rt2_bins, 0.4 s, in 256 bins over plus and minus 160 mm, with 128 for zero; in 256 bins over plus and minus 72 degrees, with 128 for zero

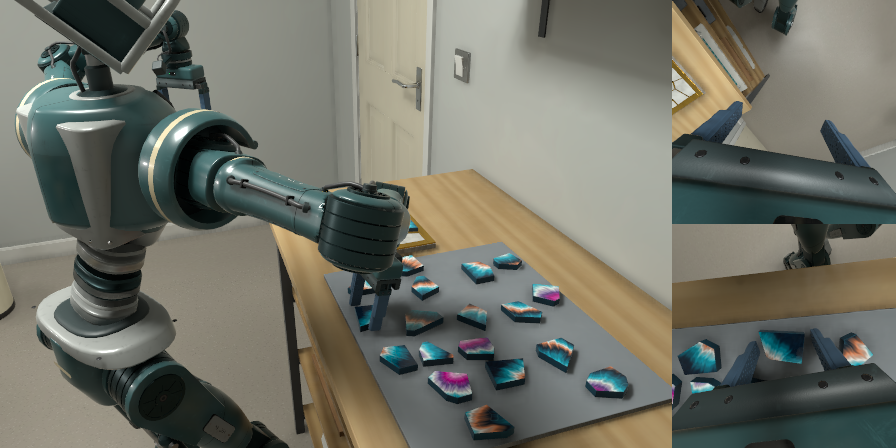R 230 -376 29, -18 10 -98, 45 89 1, 72. L 354 254 258, 0 0 -100, -23 97 0, 110. Base. Camera -420 -891 619, 67 59 -45, 65 -76 -4

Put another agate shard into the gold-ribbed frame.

0 128 128 128 128 128 128 128 128 128 128 128 128 128 0 128 128 128
